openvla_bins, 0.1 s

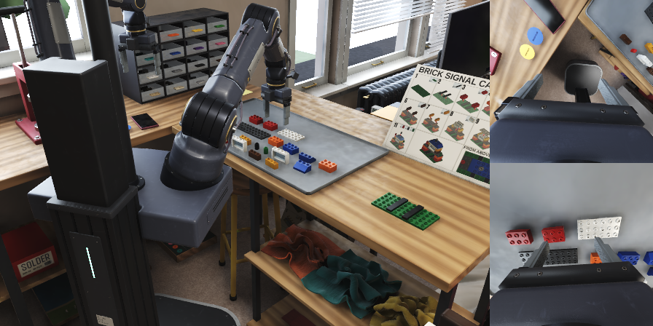R 115 -167 1630, 3 88 48, 67 34 -67, 89. L -349 -315 1497, 2 88 48, 96 12 -27, 110. Base. Camera 700, -3 -88 -48

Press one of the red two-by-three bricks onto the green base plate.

124 127 136 128 128 128 206 128 128 128 128 128 128 255 128 128 128
